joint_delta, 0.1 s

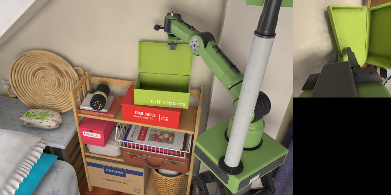R joints -3 56 7 36 51 49 86, 644 -86 1168, 44 -37 -82, -63 53 -57, 34. Torso joints 303. Camera -479 772 1819, 69 -42 -58, -52 -85 0

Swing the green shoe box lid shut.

R508484539539519463498500
